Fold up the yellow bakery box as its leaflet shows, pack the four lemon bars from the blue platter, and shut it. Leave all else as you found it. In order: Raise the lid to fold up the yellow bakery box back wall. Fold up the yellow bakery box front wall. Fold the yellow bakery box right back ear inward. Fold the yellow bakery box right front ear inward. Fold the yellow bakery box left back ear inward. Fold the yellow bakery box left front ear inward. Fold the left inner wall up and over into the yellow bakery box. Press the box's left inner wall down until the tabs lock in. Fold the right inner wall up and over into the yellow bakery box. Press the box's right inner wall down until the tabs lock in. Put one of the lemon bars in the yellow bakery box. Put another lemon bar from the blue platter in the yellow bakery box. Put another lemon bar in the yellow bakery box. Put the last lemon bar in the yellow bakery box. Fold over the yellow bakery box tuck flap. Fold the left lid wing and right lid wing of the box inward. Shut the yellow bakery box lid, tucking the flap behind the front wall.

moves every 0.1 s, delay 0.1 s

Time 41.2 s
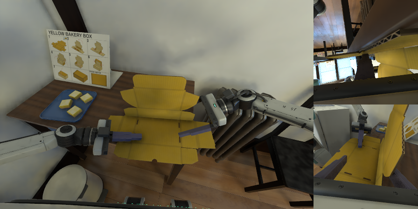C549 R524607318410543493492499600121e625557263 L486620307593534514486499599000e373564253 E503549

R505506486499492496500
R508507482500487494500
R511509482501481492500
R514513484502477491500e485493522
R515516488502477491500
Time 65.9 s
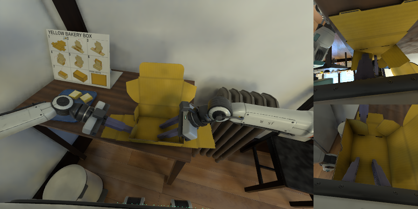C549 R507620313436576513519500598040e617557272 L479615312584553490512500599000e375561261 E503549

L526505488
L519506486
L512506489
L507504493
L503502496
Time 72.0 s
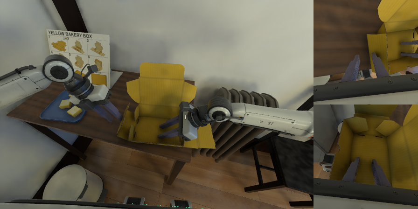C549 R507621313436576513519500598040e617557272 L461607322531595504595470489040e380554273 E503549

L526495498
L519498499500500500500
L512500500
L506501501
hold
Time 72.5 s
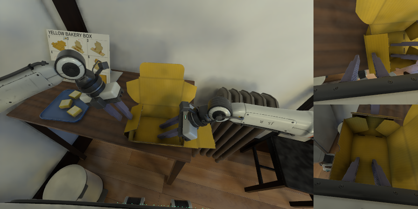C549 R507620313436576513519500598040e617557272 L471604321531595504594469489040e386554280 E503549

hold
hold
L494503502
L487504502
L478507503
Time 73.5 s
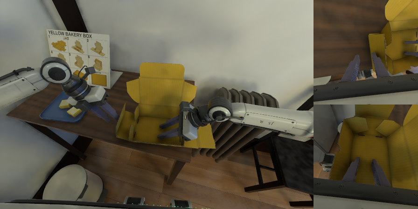C549 R507620313436576513519500598040e617557272 L453611323531595502594469490040e378553270 E503549

R499503499 L476513503
R500495499499500498531 L484507502499500501500
R504479500499499496500 L492503501
R511463501499497493540
R524459502498495486540
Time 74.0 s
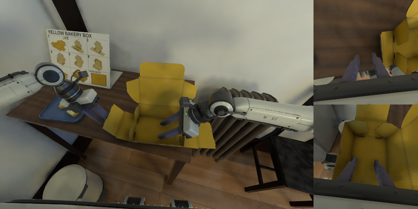C549 R508614313439578511518500598065e617555273 L445615323531595500595469490040e376553267 E503549

R534462503497494480537
R540475504497495477500
R541488505497497477500
R533497504498499482500
R521501504499500489500e495489504
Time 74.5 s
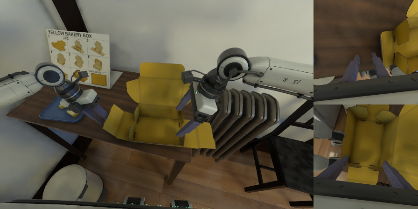C549 R527600314470595503511500599113e615539278 L445615323530595500595470490040e376553267 E503549

R511502502499500494500e498494502
Re499496501
hold
hold
hold
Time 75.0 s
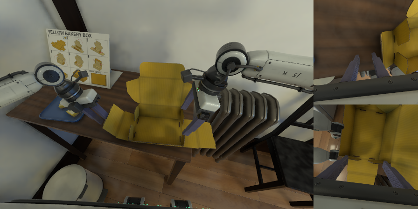C549 R531600315478597502511500599113e613535279 L445614324531595500595470490040e376553267 E503549

hold
hold
R499500499
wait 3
R500502500
R501505500
R501508500
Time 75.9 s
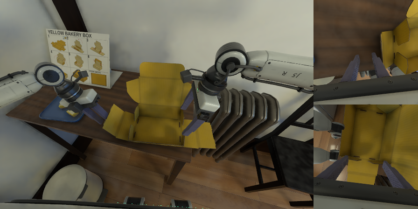C549 R531600315478597502511500599113e613535280 L445614323531595500595470490040e376553267 E503549

R501509501500501500500
R500508501
R500506501501500501478
R499505499
R497505499499500502466
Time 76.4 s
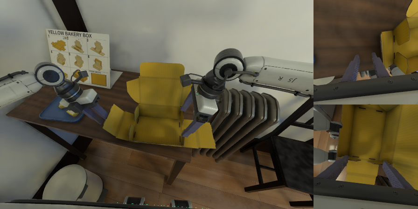C549 R531604315477597503511499599113e614537279 L445614324531595500595470490040e376553267 E503549

R493507498499500504500
R490509498500500506500
R489509499500500506500
R491511498500500505500
R495514498499500504500
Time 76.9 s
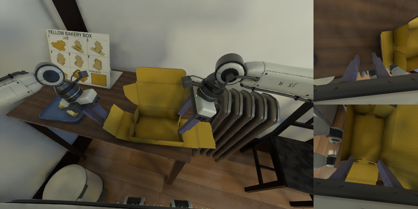C549 R527605315468595504511499599078e615540278 L445615324531595500595470490040e376553267 E503549

R497515498499500502500
R500515497
R502515497
hold
hold
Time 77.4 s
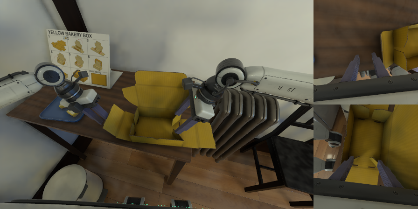C549 R525606316464593506512498599078e616541277 L445615324531595500595470490040e376553267 E503549

L504500501
L510499501500501500500
L516496500501501499500
L521492499
L523487499502499500500
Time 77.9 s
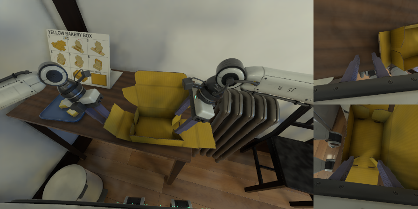C549 R525606316464593506511498599078e616541277 L449614323531595500594469489040e377553269 E503549

L523483499503499500500
L523483499e506495511
L522486499501500499500
L518491499
L512495500
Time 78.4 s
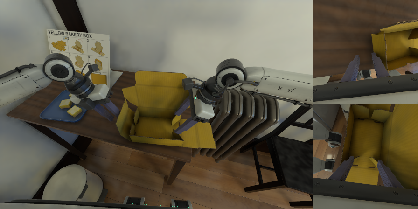C549 R525606316464593506512498599078e616541277 L462606322532595504594469489040e382553275 E503549

L506497500500500500500
L502499501
hold
hold
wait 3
L501500502
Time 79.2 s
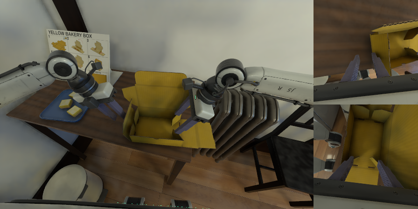C549 R525606316464593506512498599078e616541277 L464604322532595505594469488040e383553276 E503549

hold
hold
hold
R503515495498500498492 L504500500
R503516493 L509500500
L517499499
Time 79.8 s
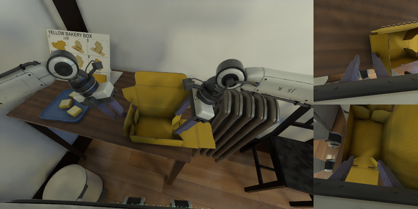C549 R525606316463593506512498599078e616541277 L465604322532595505594469489040e383553277 E503549

L522500498
L524502498
L524505498
L522509498500500503500
L519512498499500507494
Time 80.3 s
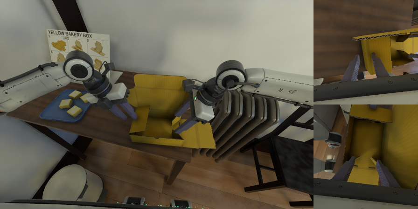C549 R525607315464593506512498599069e617542277 L476605321531595505595470489039e389555283 E503549

L513519498498501512500
L506523500498501516500
L500524501497500516500
L496522501497500514500
L494517501498500510500
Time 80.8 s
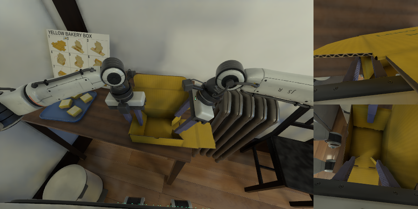C549 R525607315464593506512498599069e616542277 L481614320508600501599492489034e404557294 E503549

L495511501499500506475
L497505501500500503500
L494503502
hold
L495502502
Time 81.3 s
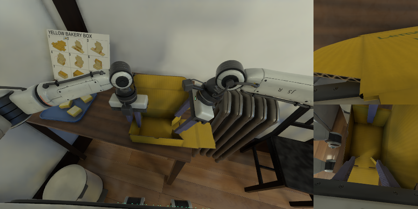C549 R525607315463593506512498599069e616542277 L480617320503600500599497488017e407557296 E503549

hold
hold
hold
hold
L498502501
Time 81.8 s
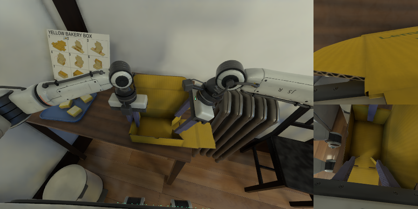C549 R525607315463593506512498599069e616542277 L479617320502600500599498488012e408557296 E503549

L499500501500500502496
L499499501
L500498501
L500498501
hold
